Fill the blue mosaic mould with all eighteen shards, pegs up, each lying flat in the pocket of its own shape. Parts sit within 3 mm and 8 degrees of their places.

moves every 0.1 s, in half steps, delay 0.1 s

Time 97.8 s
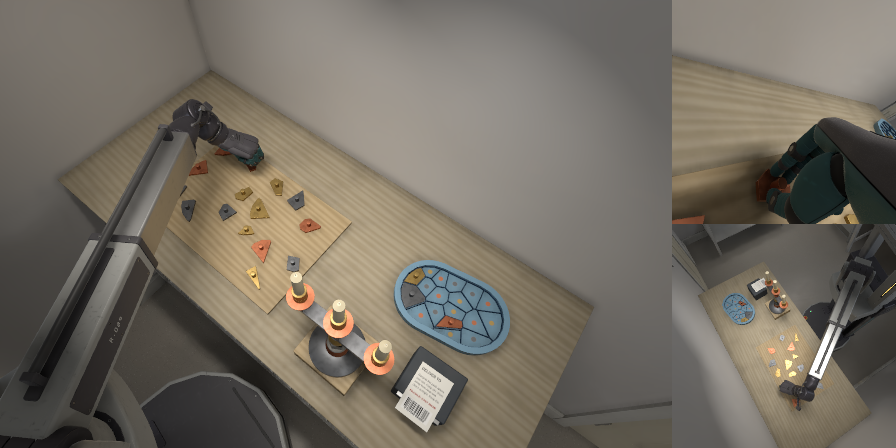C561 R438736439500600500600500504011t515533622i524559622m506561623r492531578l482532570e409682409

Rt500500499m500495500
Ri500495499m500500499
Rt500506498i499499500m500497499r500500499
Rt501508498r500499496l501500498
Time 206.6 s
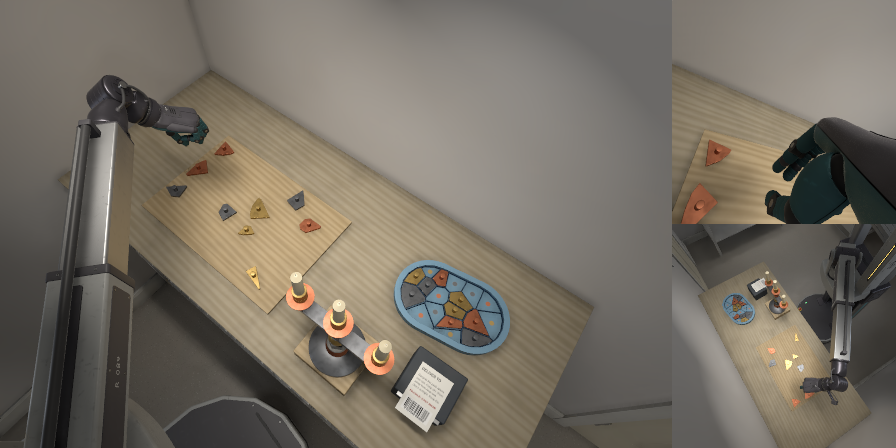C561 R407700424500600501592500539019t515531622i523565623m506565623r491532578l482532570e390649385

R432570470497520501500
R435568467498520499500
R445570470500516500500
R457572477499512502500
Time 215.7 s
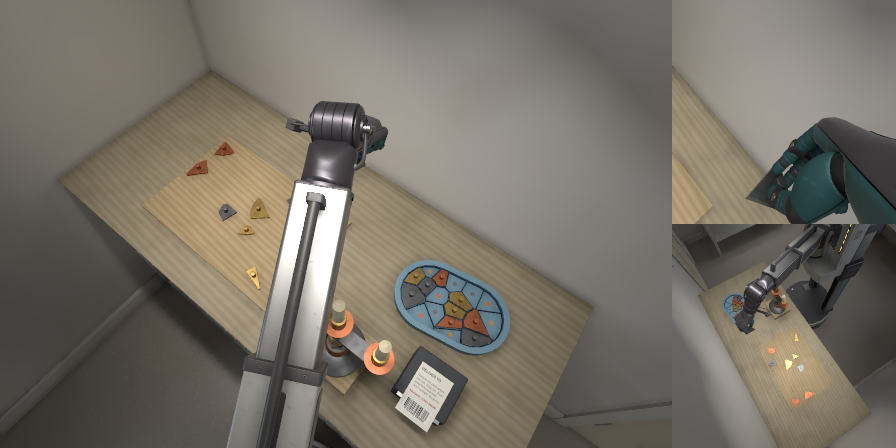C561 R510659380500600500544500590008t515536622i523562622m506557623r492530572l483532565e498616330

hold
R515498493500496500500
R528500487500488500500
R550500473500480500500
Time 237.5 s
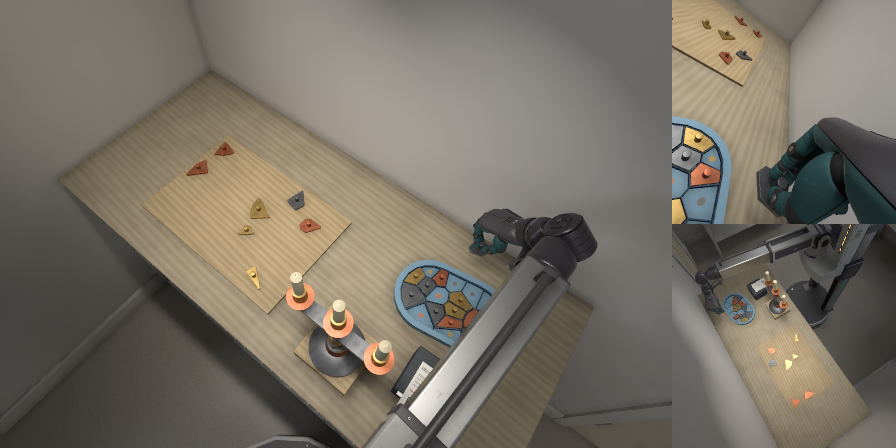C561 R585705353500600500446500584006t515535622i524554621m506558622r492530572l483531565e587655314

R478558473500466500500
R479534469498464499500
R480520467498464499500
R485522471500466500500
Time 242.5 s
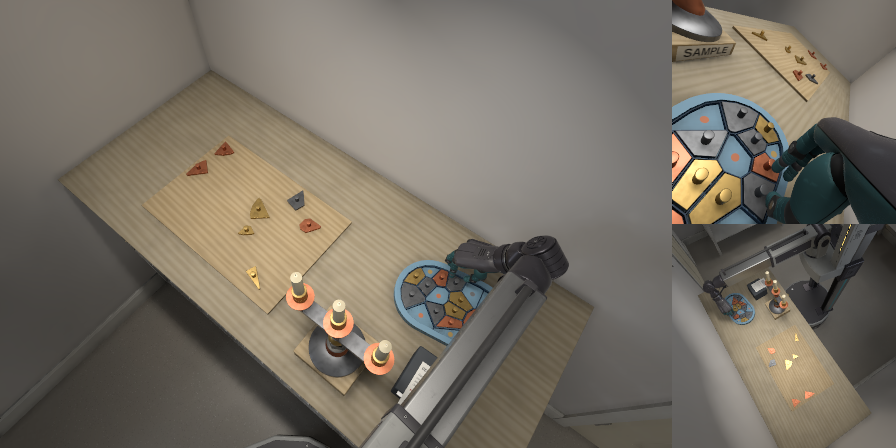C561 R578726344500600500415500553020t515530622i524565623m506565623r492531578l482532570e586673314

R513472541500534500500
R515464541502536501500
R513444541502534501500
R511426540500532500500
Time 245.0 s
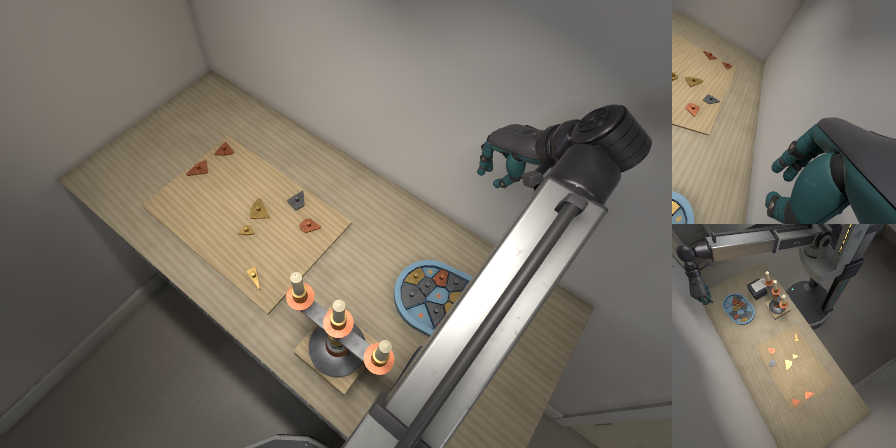C561 R572649361500600500455500589020t515530622i524565623m506565623r492531578l482532570e574606320

B494526500
B493533500
B492538500
B491544500
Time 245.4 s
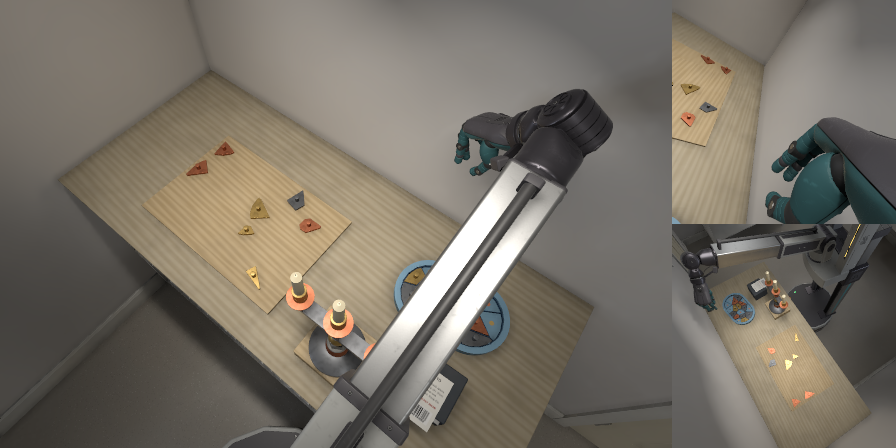C561 R563649368500600500455500589020t515530622i524565623m506565623r492531578l482532570e564606327

B489548500
B488552500
B489554500
B488556500
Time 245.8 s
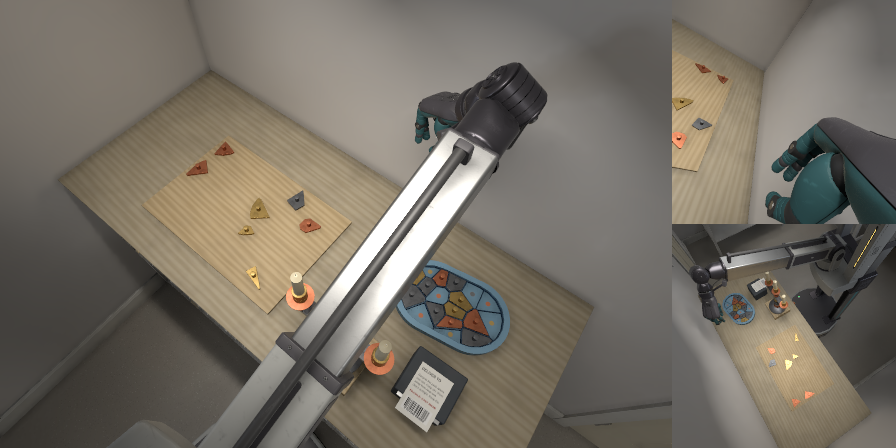C561 R543649382500600500455500589020t515530622i524565623m506565623r492531578l482532570e547606339

B488555500
B488554500
B488554500
B489551500
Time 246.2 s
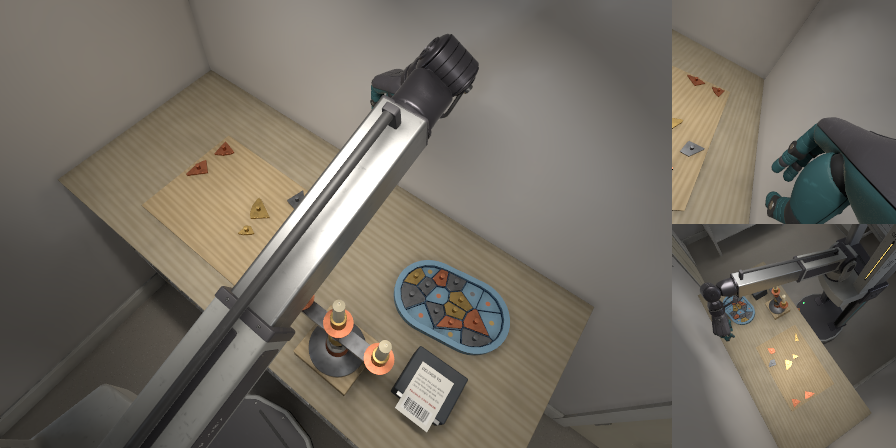C561 R523649397500600500455500589020t515530622i524565623m506565623r492531578l482532570e527606354

B490548500
B491543500
B492539500
B493532500
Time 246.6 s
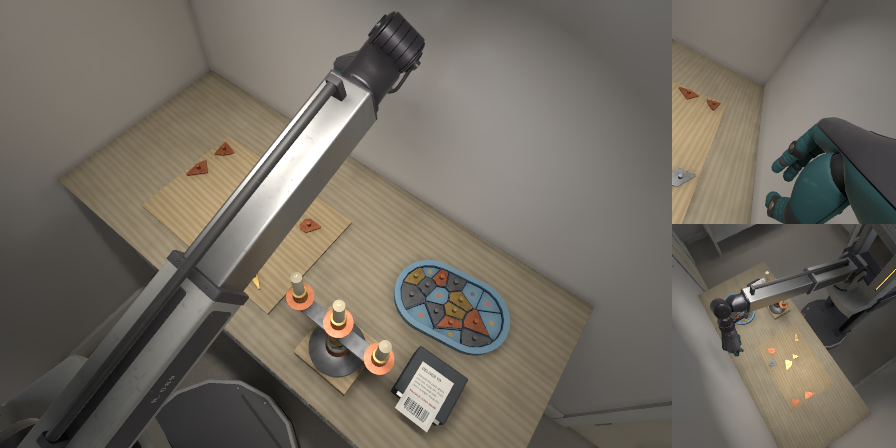C561 R506649410500600500455500589020t515530622i524565623m506565623r492531578l482532570e509606366

B494526500
B496520500
B498512500
hold
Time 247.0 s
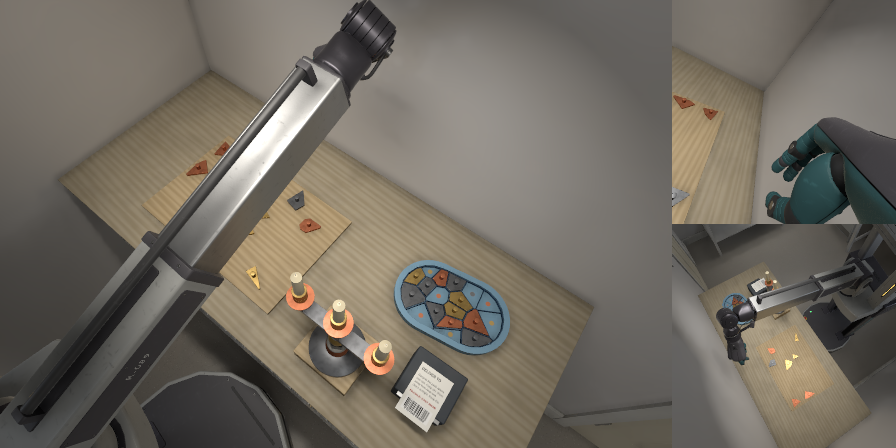C561 R497649416500600500455500589020t515530622i524565623m506565623r492531578l482532570e499606373

hold
hold
hold
hold
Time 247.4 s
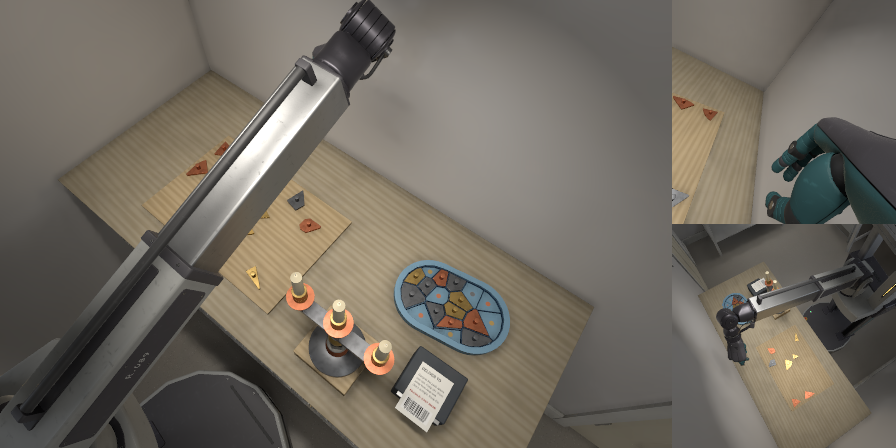C561 R497649416500600500455500589020t515530622i524565623m506565623r492531578l482532570e498606374

hold
hold
R502514501
R501532504502498501500
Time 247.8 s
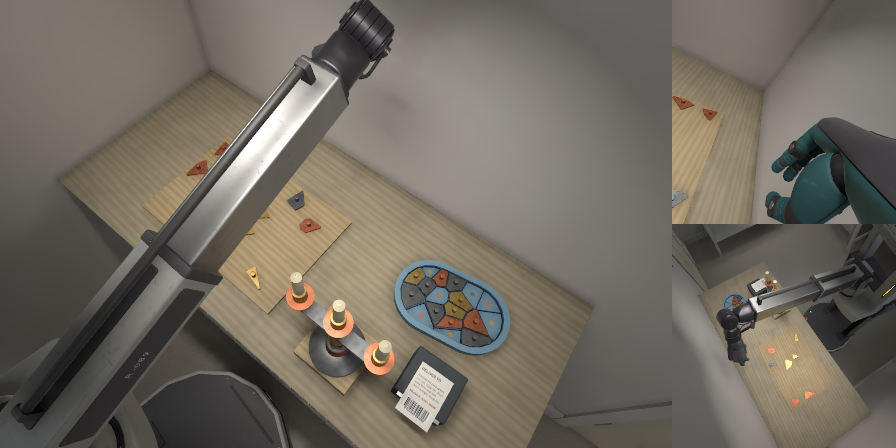C561 R497649416500600500455500589020t515530622i524565623m506565623r492531578l482532570e498606375

R499560510502494501500
R497582514500492500500
R495596513500490500500
R492602510500490500500
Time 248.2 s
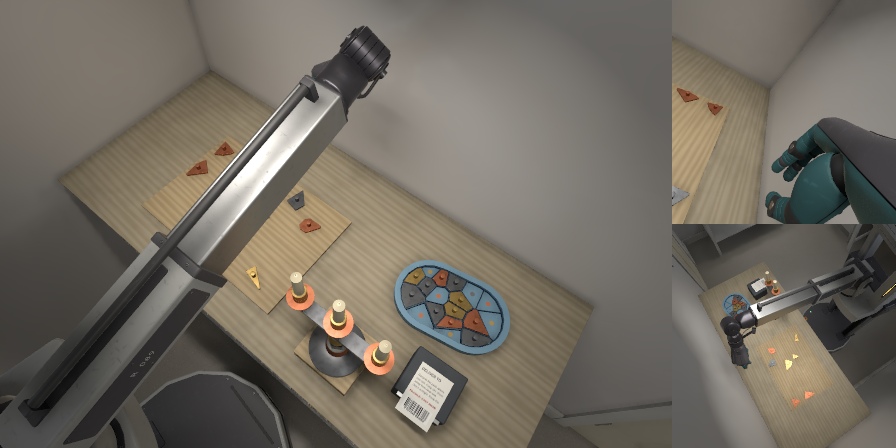C561 R496661418500600500451500587020t515530622i524565623m506565623r492531578l482532570e498617377

R490602509500492500500
R489602507501490498500
R487604502501490498500
R482602498500488500500
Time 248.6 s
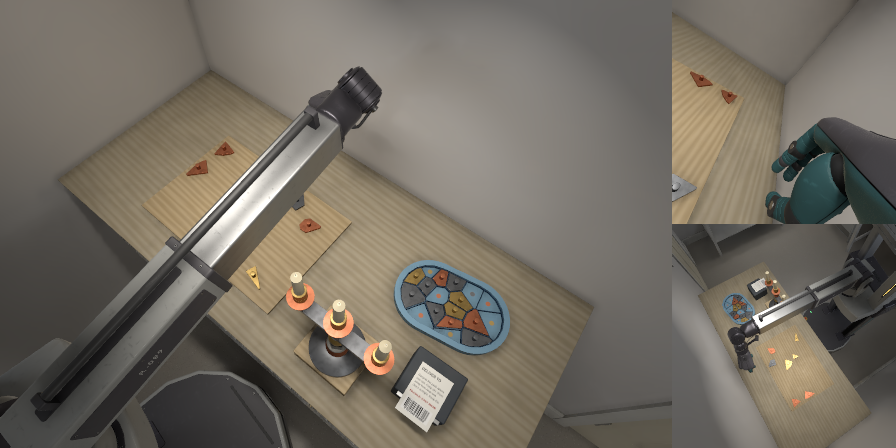C561 R493687421500600500444500583020t515530622i524565623m506565623r492531578l482532570e497637380

R477600494500486500500
R474596491500482500500
R466584482500474500500
R462568474500468500500
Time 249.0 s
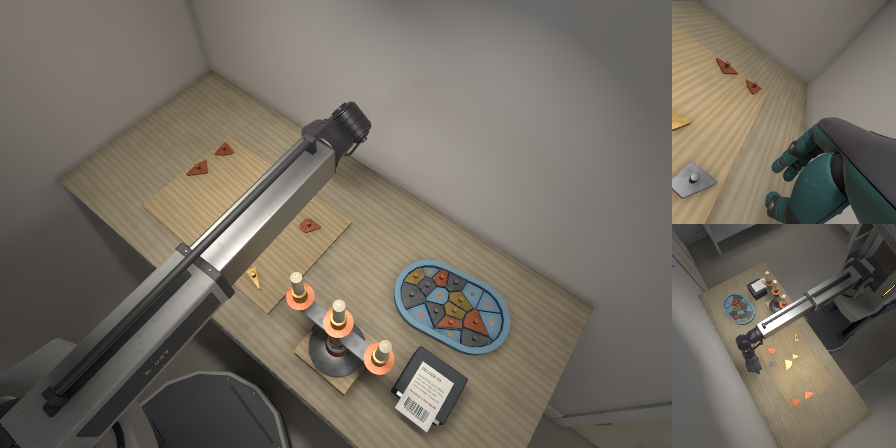C561 R488707419500600500436500577020t515530622i524565623m506565623r492531578l482532570e494657380

R464546470500464500500
R468526470500464500500
R471516467499464502500
R474510465499464502500
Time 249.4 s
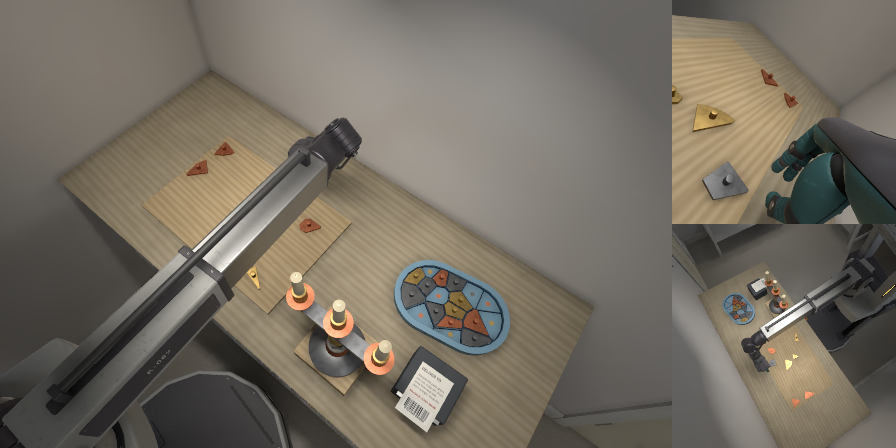C561 R479719413500600501416500554020t515530622i524565623m506565623r492531578l482532570e490666380

R480516467500466500500
R485528471498472499500
R491532482497482501500
R496528492499492502500
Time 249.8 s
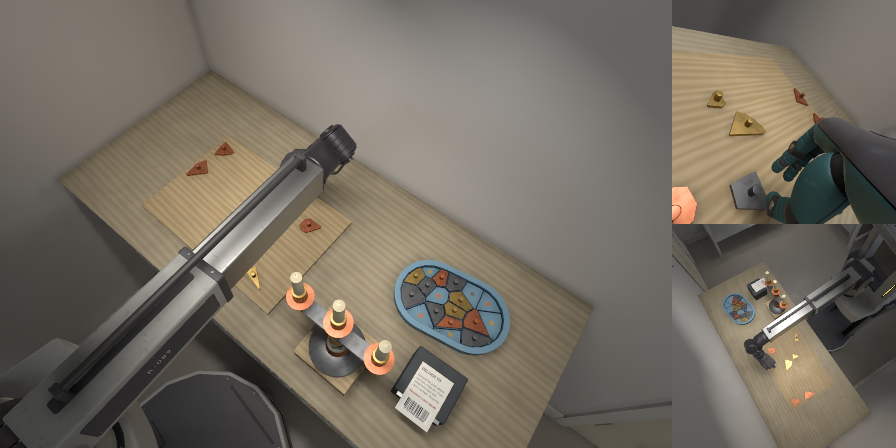C561 R475723406500600501406500535020t515530622i524565623m506565623r492531578l482532570e488670379

R501518498
hold
R503500499
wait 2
R499510497
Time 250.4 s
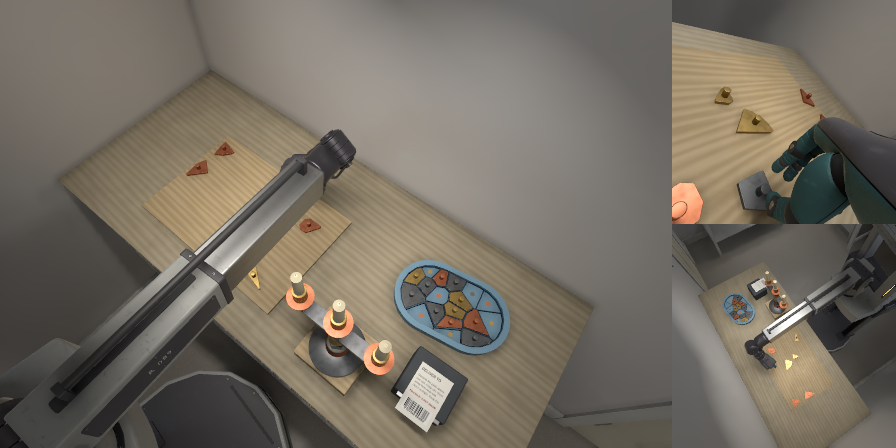C561 R474727406500600500405500532020t515530622i524565623m506565623r492531578l482532570e488674380

R497522497
R497530497
R499534497
R501528498
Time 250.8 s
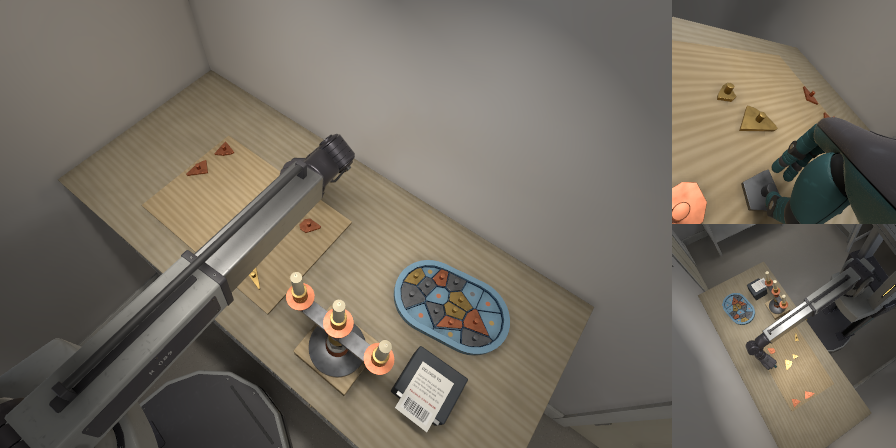C561 R474731405500600500405500532020t515530622i524565623m506565623r492531578l482532570e487678379

R503520499
R503510499
R503502499499500497500
Rt500502500i500496499m500499500
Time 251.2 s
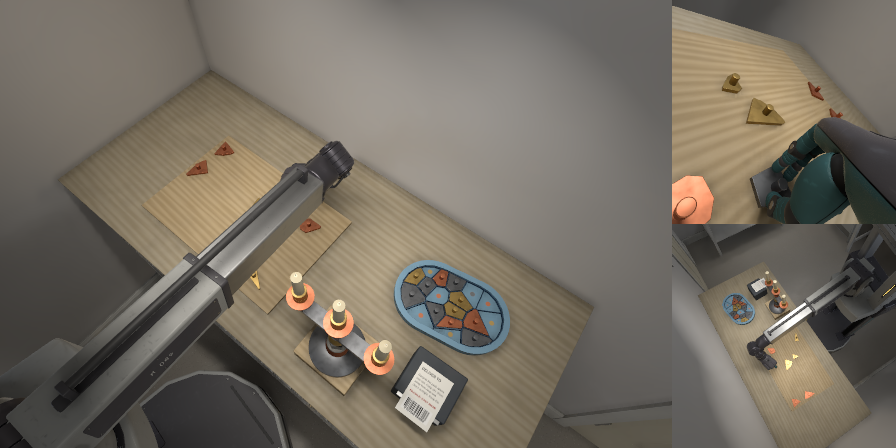C561 R474736405500600500405500532020t515530622i524565623m506565623r492531578l482532570e487682379

R500498500500500500500t500505500i500493499m500496500
Ri500495499
Rt500504500m500496500
R503500499t500504500i500498499m500496500
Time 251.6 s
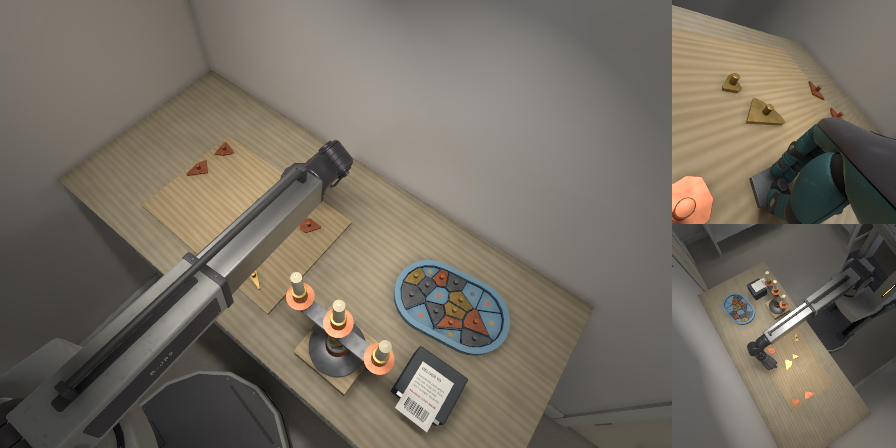C561 R473736405500600500405501532012t515533622i524559622m506562623r492531578l482532570e487682380

Rt500504500i500495499m500496500
Rt500504500m500496500
Rt500499500i500502501m500501500
Ri499501501
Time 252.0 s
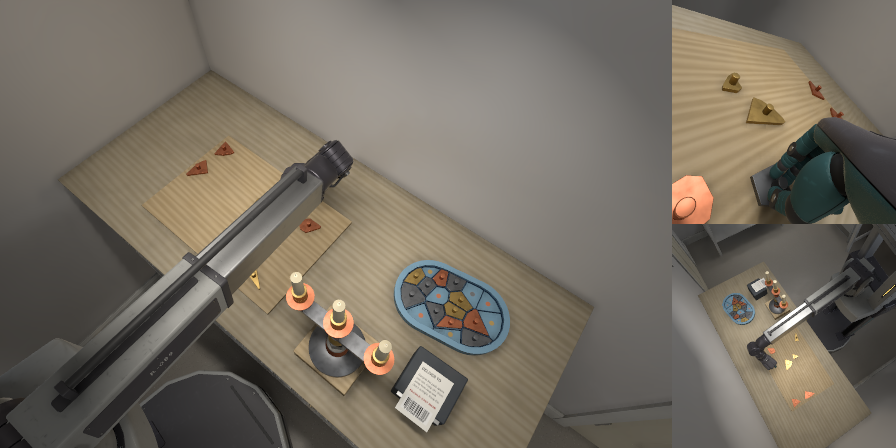C561 R474736405500600500405500532006t515536622i524556621m506559623r492531578l482532570e487682380

Ri499498499
Rt501504499i499498499m500498499
Rt501506498i500498499m500497499r500499497l501500498
Rr500499496l501499497
Rt500504499i500498500r500499496l501499496
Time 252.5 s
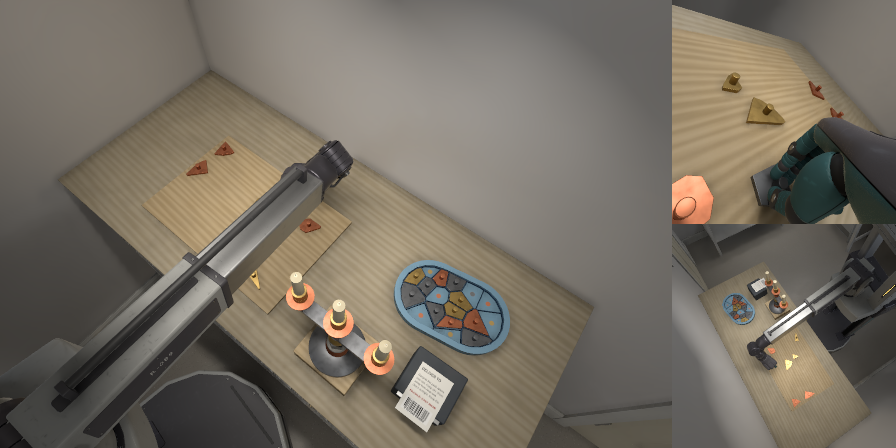C561 R473736405500600500405501532006t515536622i523555621m506559623r492531578l482532570e487682380

Rm500497499r500499496
hold
Rr500500497l501500499
R503496499
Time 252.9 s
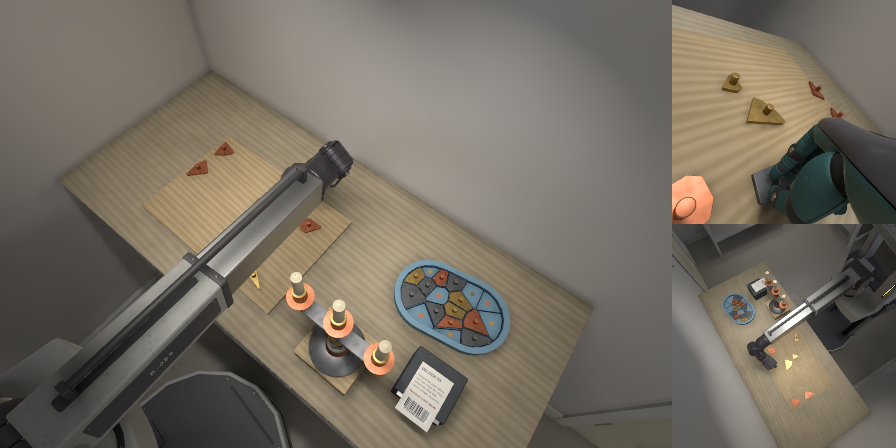C561 R473736405500600500405500532005t515537622i524555621m506559623r492530573l482531566e487682380

R503484499
R502468501
R496446511501508503500
R491432525501516503500
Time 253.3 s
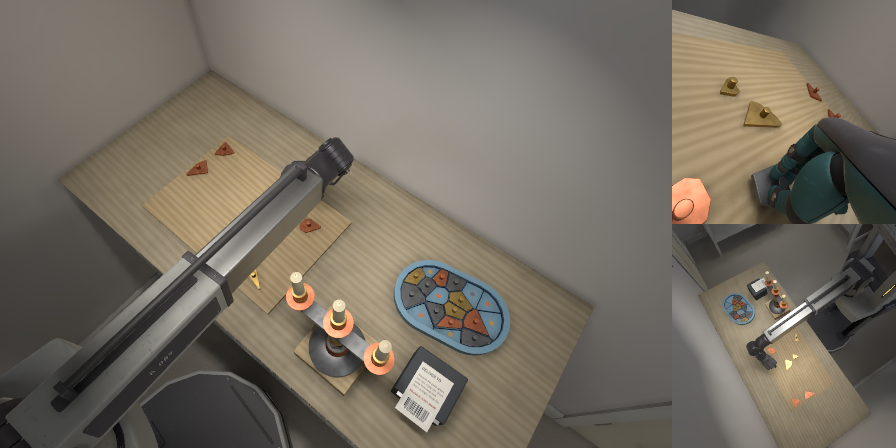C561 R474734405500600500405501532005t515536622i524554621m506559623r492530572l483531565e487679380

R489448538500524500500
R486468552500532500500
R487474555502536501500
R489468555502536501500
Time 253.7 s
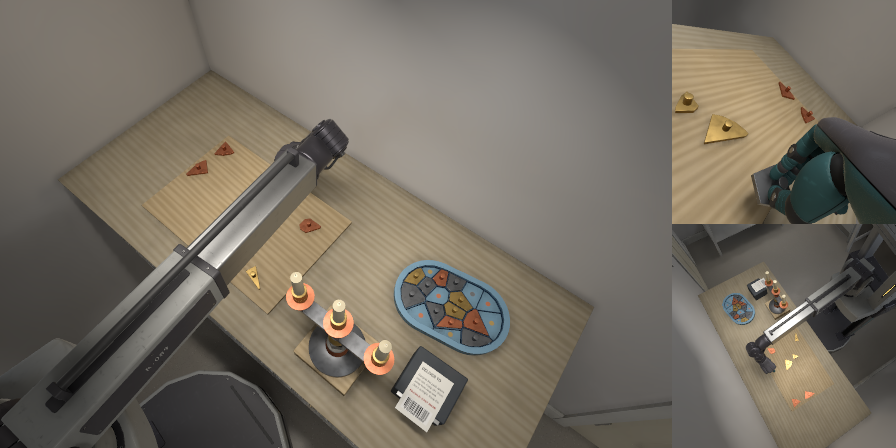C561 R471721414500600500412500548005t515536622i524554621m506559623r492530572l483531565e484669383

R490460554502536501500
R490454552502536501500
R492446548500536500500
R494436547500536500500
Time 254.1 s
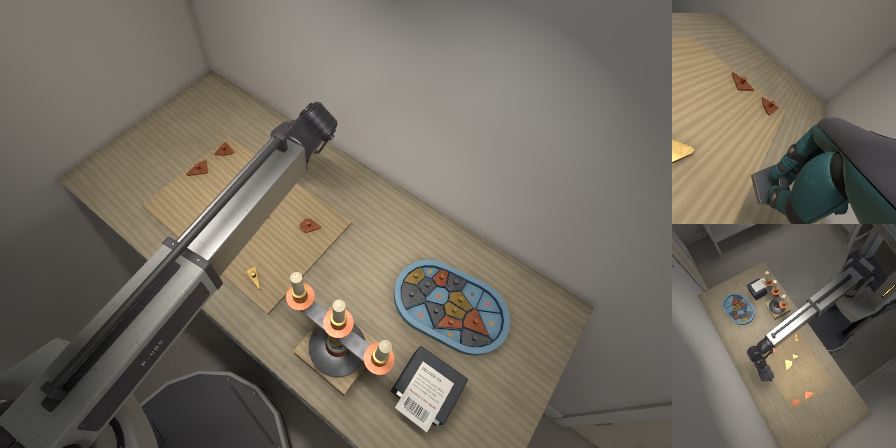C561 R468713426500600500429500570005t515536622i524554621m506559623r492530572l483531565e478662388

R495426545502536501500
R494420540503536499500
R494414534503536499500
R496412530502536501500
